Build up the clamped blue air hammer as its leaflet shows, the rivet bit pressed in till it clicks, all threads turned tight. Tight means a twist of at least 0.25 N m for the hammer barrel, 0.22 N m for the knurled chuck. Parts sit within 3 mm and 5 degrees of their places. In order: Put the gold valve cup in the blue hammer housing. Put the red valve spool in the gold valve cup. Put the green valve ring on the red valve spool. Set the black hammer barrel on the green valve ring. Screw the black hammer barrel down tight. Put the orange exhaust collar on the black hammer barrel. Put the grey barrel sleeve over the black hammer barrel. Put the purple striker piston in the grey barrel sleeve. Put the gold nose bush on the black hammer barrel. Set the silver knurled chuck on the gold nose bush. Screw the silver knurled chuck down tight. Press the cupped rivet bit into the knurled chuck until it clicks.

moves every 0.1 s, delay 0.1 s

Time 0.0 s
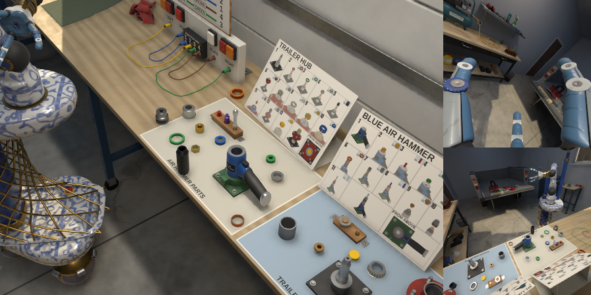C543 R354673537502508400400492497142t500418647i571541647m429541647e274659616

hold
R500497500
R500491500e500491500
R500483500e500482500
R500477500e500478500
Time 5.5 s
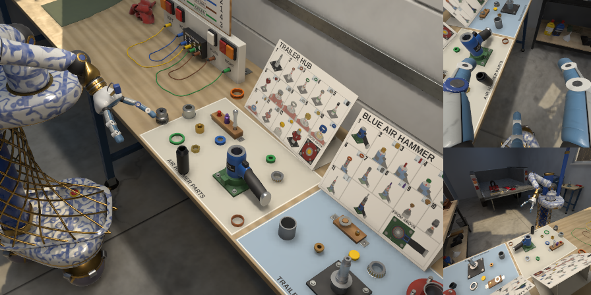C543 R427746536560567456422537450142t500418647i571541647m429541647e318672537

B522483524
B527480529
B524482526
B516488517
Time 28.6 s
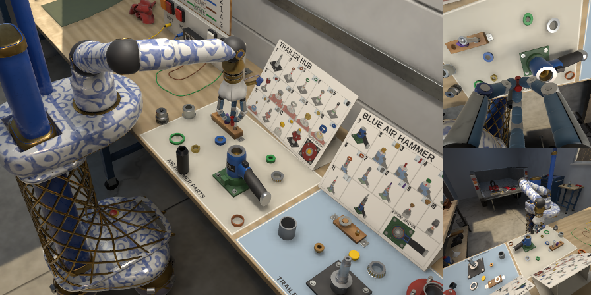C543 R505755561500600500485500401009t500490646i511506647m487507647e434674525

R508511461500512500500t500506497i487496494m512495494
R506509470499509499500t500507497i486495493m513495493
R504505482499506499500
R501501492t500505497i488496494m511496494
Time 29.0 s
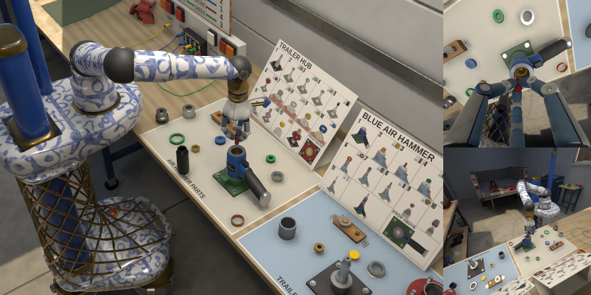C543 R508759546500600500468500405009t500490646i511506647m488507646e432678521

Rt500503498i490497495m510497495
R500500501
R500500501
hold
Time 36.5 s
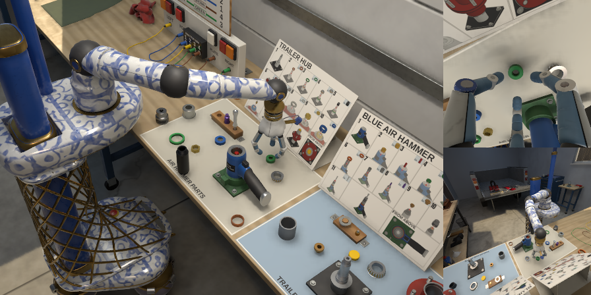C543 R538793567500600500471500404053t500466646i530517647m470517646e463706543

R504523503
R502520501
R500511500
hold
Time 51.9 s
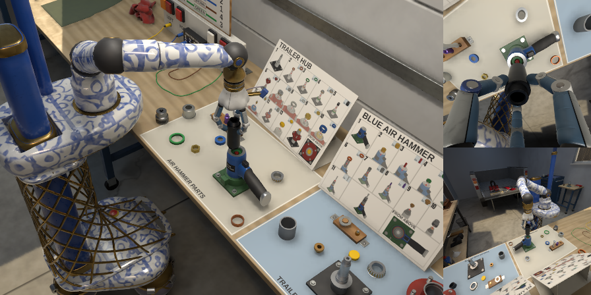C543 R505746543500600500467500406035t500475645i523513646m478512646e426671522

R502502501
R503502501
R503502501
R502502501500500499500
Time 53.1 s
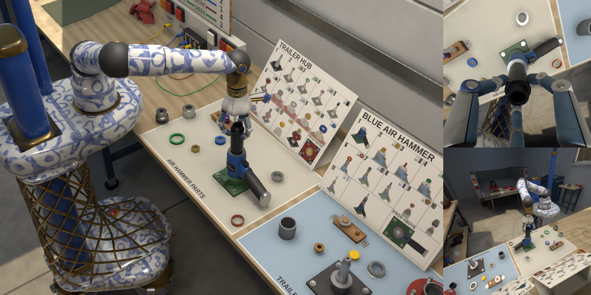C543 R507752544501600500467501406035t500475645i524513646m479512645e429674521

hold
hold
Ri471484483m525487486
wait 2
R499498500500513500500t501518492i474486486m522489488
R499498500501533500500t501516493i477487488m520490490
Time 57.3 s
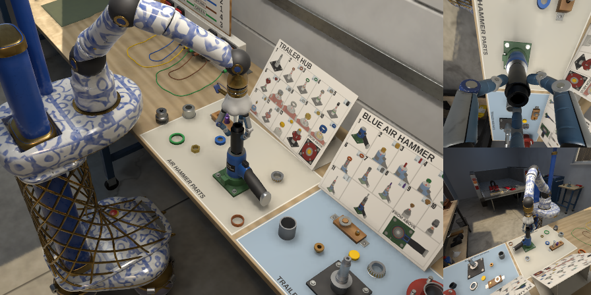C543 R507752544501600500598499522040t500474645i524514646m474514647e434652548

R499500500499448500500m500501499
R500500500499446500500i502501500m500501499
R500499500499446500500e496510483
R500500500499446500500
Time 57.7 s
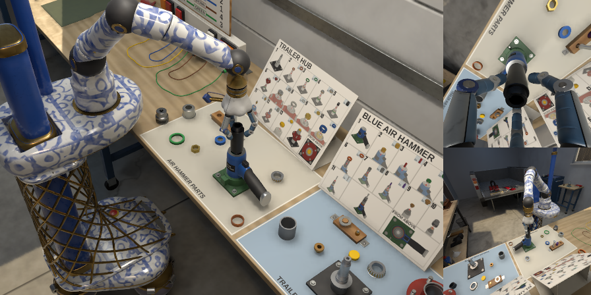C543 R507752544501600500558499581045t500471645i527515646m473515646e433655543

R500500500499446500500t500498500i501501500m498501500
R500500500499446499500t500498501m498501501
R500500500499446499500i501501500
R500499500499447500500t500498501e497513484
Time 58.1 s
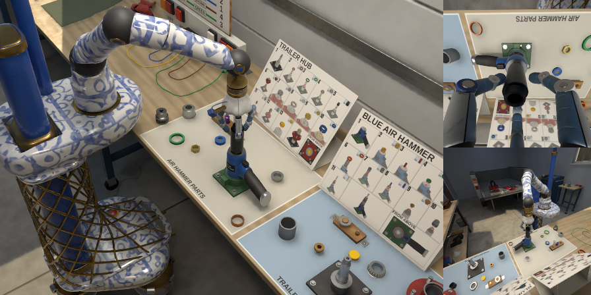C543 R507752544501600500489500599047t500470645i527516646m473516646e431659536

R500500500499447500500i501500500
R500500499499446500500
R500500500499446500500t500499500i501500500
R500500500499446499500
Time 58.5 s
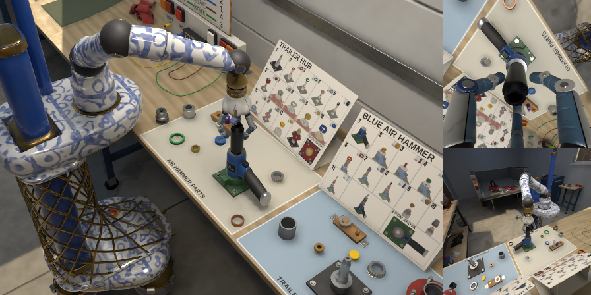C543 R507752544501600500414500550050t500468646i528516646m471517647e430665529

R500500500499447499500e497515486
R500500500499447500500
R500500500499446500500
R500500500499446500500
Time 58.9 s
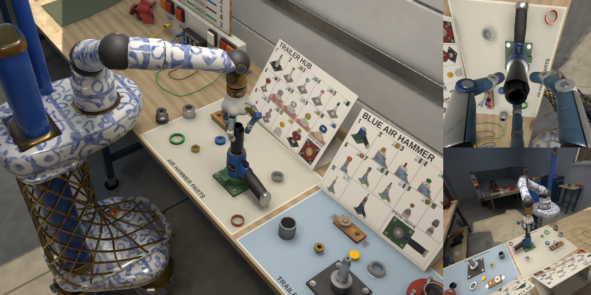C543 R507752544501600501404501471051t500467646i529516646m471517647e430671524

R499500500499446500500e499516490
R500500500499447499500
R500500500499447499500
R500500500499446500500
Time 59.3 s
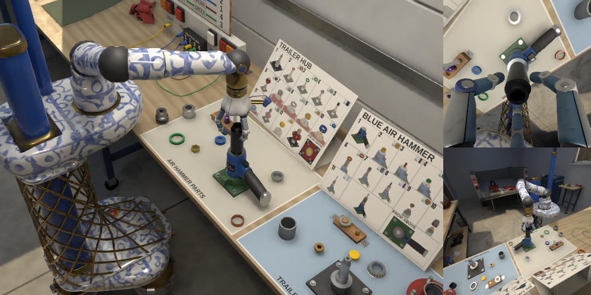C543 R507752544501600501457501410051t500467646i529516646m471517647e429677520

R500500500499446500500
R500500500499447500500e501515493
R500500500499446500500
R500500500499446500500
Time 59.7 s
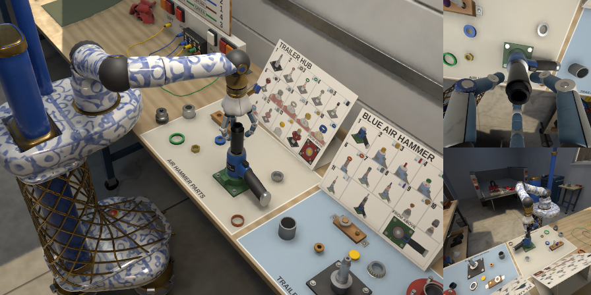C543 R507752544501600501537500407051t500467646i529516646m471517647e429683517

R500500500499446499500
R500501500499446499500t500502500i498499500m502498500e501512496
R500500500498446500500t500507500i493496500m507496500
R500500500498451500500t500506500i495497500m505497500e502512497
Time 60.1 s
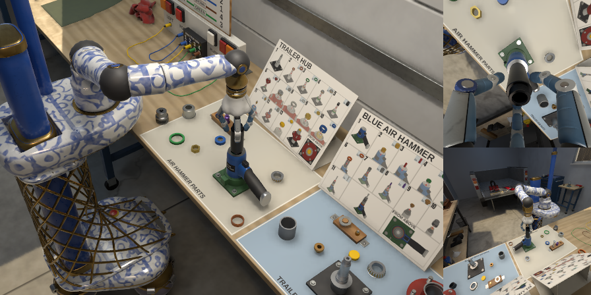C543 R507752544502600501594499465050t500467646i529516646m471517647e430688515

R500500501499470500500t500504499i495497498m506497498
R500500500500490500500t500507497i489494496m512493495
Rt500512495i483490492m518490491
R499499501500504500500m518491492
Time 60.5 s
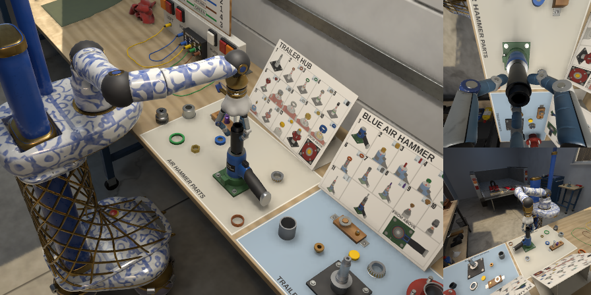C543 R507752544501600500599499512040t500473646i524515646m475513646e430691514

R499499501500524500500
R499499501501544501500
R499499501501553501500
R499499500501554500500t500508497i483492493e498490503
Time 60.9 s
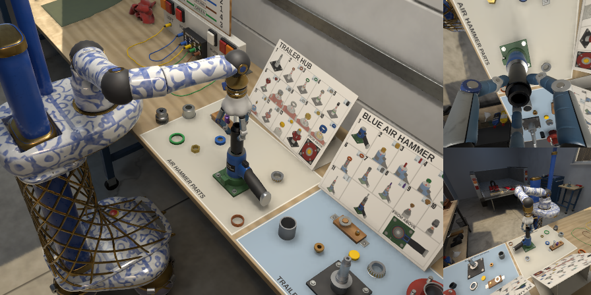C543 R507752544501600500599499487036t500476645i523513646m477513646e430689515

R499499500501554500500
R499499500501555500500
R499499500501555500500i482493492m515490493
R499499500502555500500e499489504
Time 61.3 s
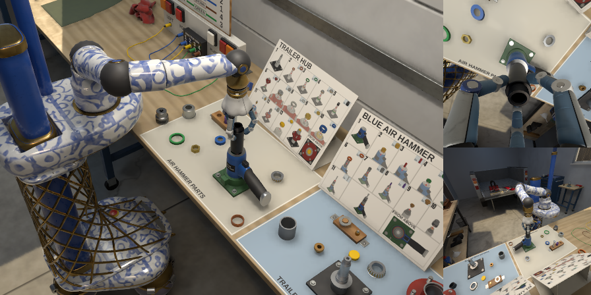C543 R507753544501600500559500419035t500476645i524512646m478513646e430684517

R499499500502555500500
R499499500501554500500
R499499500501554500500t500510496i481495492m513491493
R499499500501555500500
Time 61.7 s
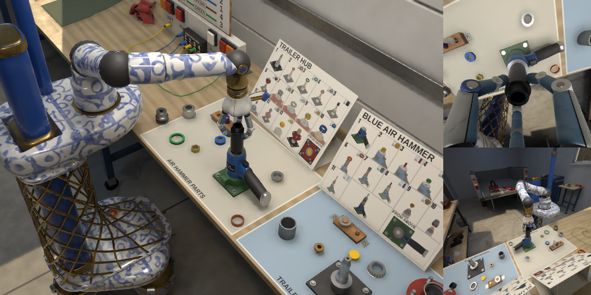C543 R508753544501600500470501405035t500475645i524512646m478512645e429678519

R498499500501554501500e500488507
R498499500501554501500
R498499500501555500500
R498499501501555500500i482496494m514493494
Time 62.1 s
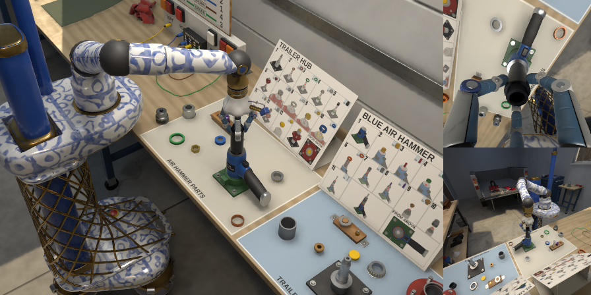C543 R508753544501600500414501449035t500474645i524512645m478511645e430672523

R498499501502554500500
R498499501502554500500
R498499501501555501500e502488512
R498500501501555501500
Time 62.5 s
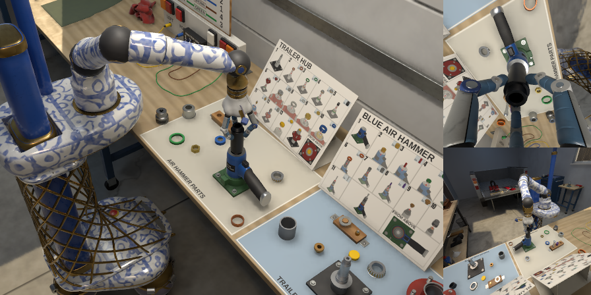C543 R508753544502600501408501538036t500474645i523512645m477510646e430666528

R498500501501554500500
R498500501501554500500
R499500501502554501500t500512495i485496494m517494493
R499500501502555501500
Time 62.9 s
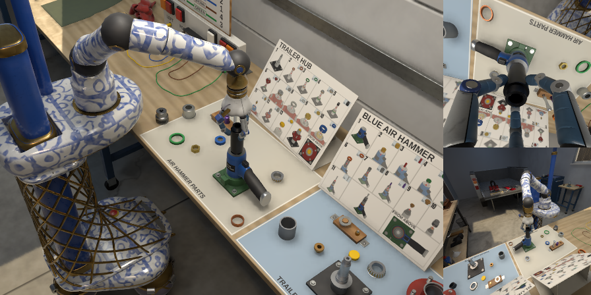C543 R507753544502600500466501594036t500474645i521512645m475509646e431660534

R499500502501555500500e503491513
R499500502501554500500i486494494m518494493
R499500501501554500500
R499500501501554501500
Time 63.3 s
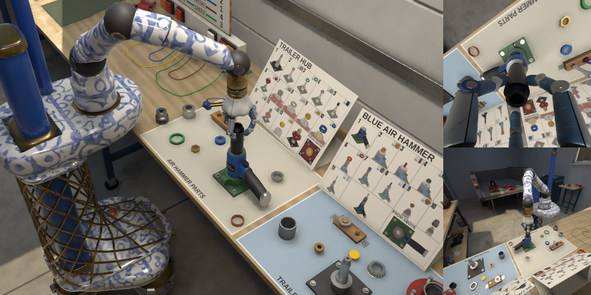C543 R507753544501600500537499593035t500475645i521513645m475510646e433656540

R499500501501555501500
R499500501501551500500
R499500501501531500500
R499500501501511500500i486492494m518493492
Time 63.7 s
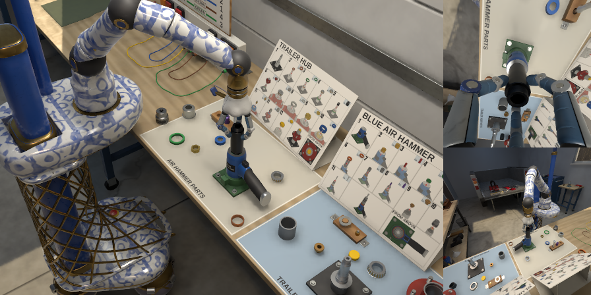C543 R507753544501600500596499528035t500476645i522514645m476511646e435653547

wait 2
Rt500507497i489494495m514494494
Rt500502500i496498499m505498499
R499500501500499500500t500499500i501500500m499500500
R499500501500495500500t500499500i501501500m499501500
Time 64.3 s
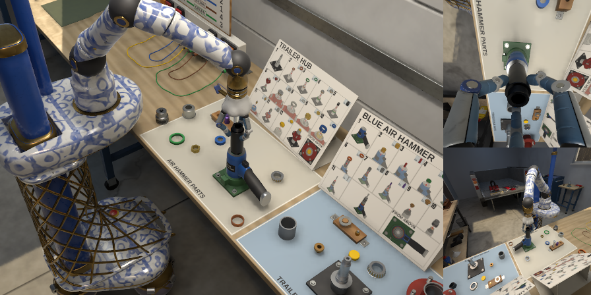C543 R507753544501600501598499518037t500475645i523514646m475512646e435652548

R499500501500476500500t500498500i501501500m499501500e498504491
R500500501499456500500t500498500i502501500m499501500
R500500500499448500500t500497500i503501500m499502500
R500500501499446500500
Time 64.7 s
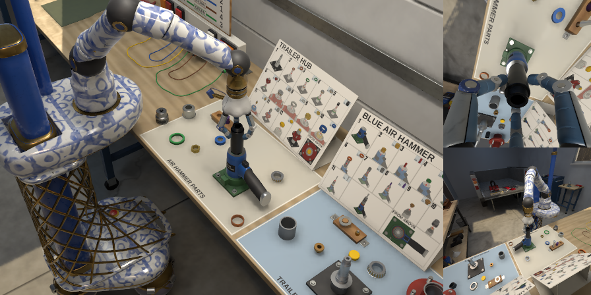C543 R507753544501600501580499560042t500473645i524515646m472513647e434654545

R500500500499446500500e495510483
R500500499499446500500
R500500499499447500500
R500499501499446499500t500499500i501501500
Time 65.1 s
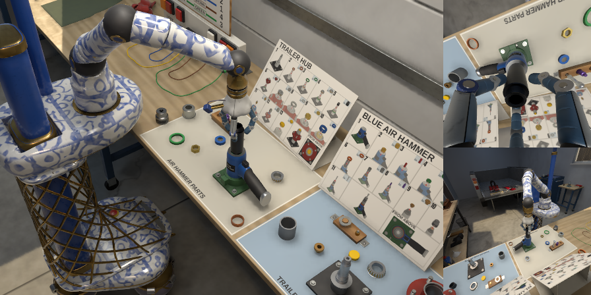C543 R507753544501600500520499598045t500471645i526516646m471514647e432658538

R500499501499446499500
R500500500499447500500e497514483
R501500500499447500500m500501500
R500500500499446500500
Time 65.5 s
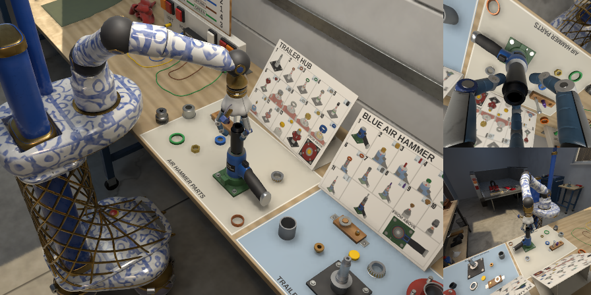C543 R507753544501600500433500574047t500470645i527517646m471515647e431662532

R499500500499446500500
R500500500499447499500
R500500500499447499500e498515487
R499500500499446500500
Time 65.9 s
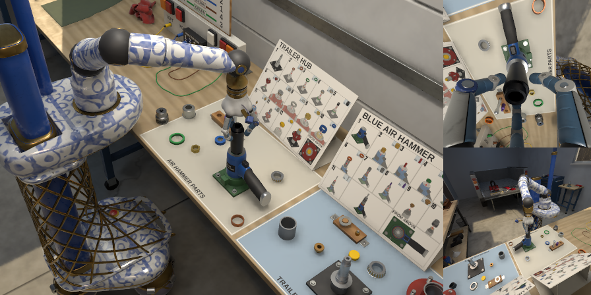C543 R507753544501600500401501512047t500470645i527517646m471515647e430668526

R500500500499446500500t500499501i501500500
R500500500499447500500
R500500500499447500500t500498501e500516490
R500500500499446499500m499501500
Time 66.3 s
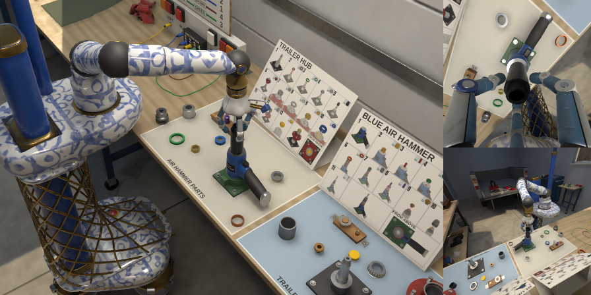C543 R507753544501600500424501435048t500469646i528517646m471515647e429674522

R500500500499446499500i501500501
R500500500499446500500t500499501
R500501500499446500500m500501500e501515494
R500500500499446500500t500499500
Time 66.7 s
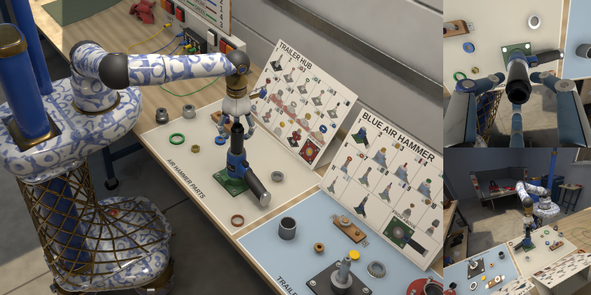C543 R507753544501600501497501400050t500468646i529517647m471516647e429680518

R500500500498447500500
R500500500499447500500e501513495
R500500500499446500500
R500500500499446500500t500502500i497498500m503498500
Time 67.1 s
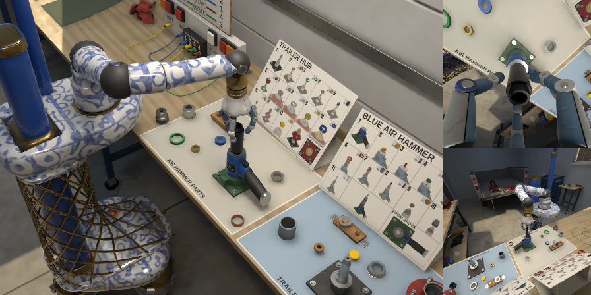C543 R507753544501600501578500438051t500467646i529517647m471517647e430686516

R500500501499446499500t500508500i492495500m507496500
R500500500499450500500t500504500i498499499m502498499e500512496
R500500499499470500500t500505499i493496498m507496498
R500500500499490500500t500507497i489493495m512493495
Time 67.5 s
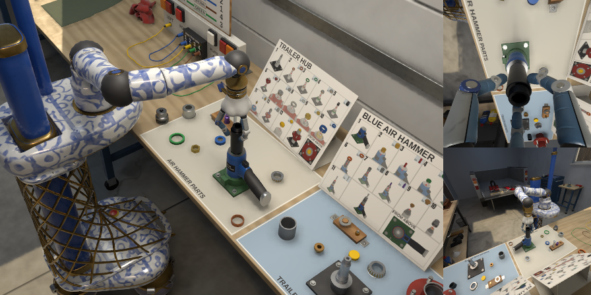C543 R507753544501600501600499509042t500472646i525515647m474514647e430691514

R500500501t500512495i482489492m518490492
R499500501500504500500
R499499500501524500500
R499499500501545501500i484491493
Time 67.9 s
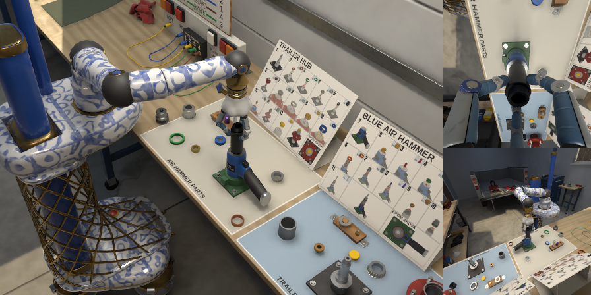C543 R507753544501600500600499505035t500476644i523513646m477513646e430691514

R499499501501553501500
R499499501501555500500i483492492m515491493e499490503
R499499500501555500500
R499499500502555500500
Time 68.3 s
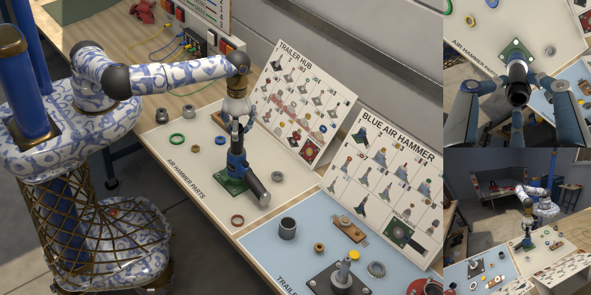C543 R507753544501600500574499433035t500476645i524512646m477513645e430687515

R499499500501555500500
R499499500501555500500i482493492e499488505
R499499500501555500500
R498499500502555500500
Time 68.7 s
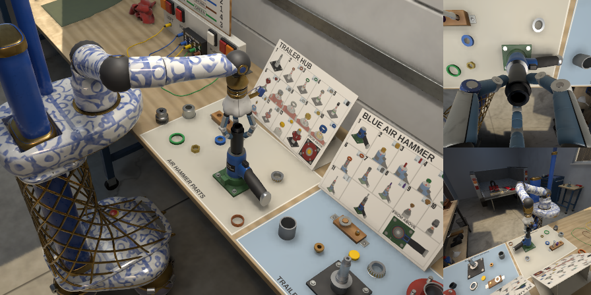C543 R508753544501600500501500400035t500475645i524512646m478513645e430682517

R498499500502556500500i481495492m513492494
R498499500501555501500e500487507
R498499500501555501500
R498499500501555500500
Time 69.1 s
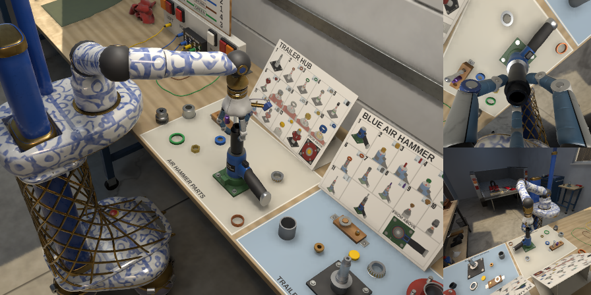C543 R508753544501600500427501432035t500474645i524511646m478512645e430676521

R498499501501555500500
R498499501502555500500t500511496i482497493
R498499501502555500500e500488509
R498499501501555501500
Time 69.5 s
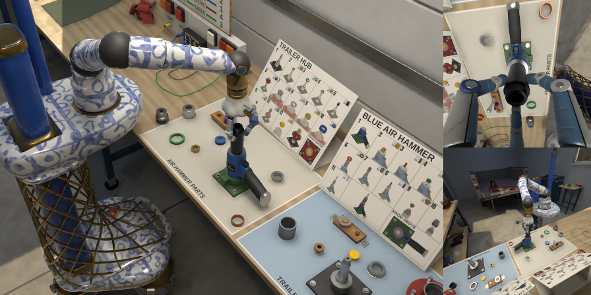C543 R508753544502600501400502508035t500474645i523511645m477511645e430669525

R498499501501555501500
R498499501501555500500
R498499501501555500500
R499500501502555501500i485496494
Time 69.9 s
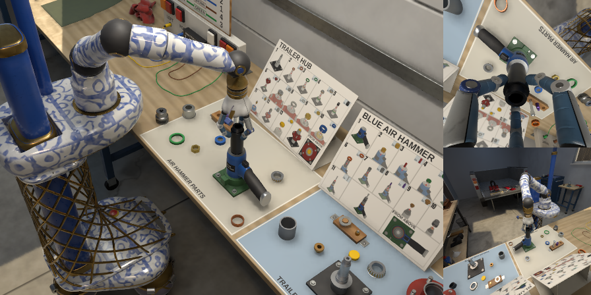C543 R507753544501600500431501572035t500474645i522512645m476510645e431664530

R499500502502555501500e503490512
R499499501501555500500m517495494
R499500501501555500500
R499500502501555500500i486494494
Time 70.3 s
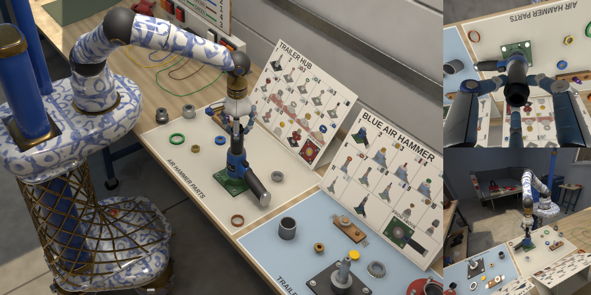C543 R507753544501600500516500599035t500475645i521513645m475511646e432659536

R499500501502555501500
R499500501502555501500e503494513
R499500501501555500500i487493494m518494492
R499500501501552500500
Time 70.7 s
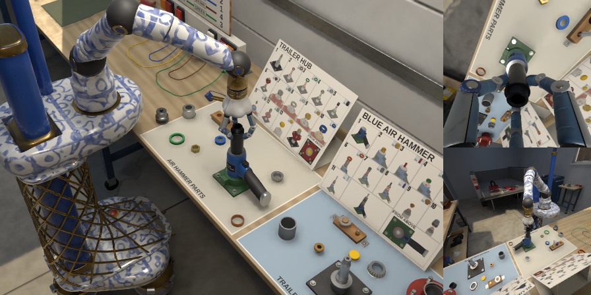C543 R507753544501600500584499555035t500475645i521513645m475511646e434655543

R499500501501533500500
hold
hold
hold
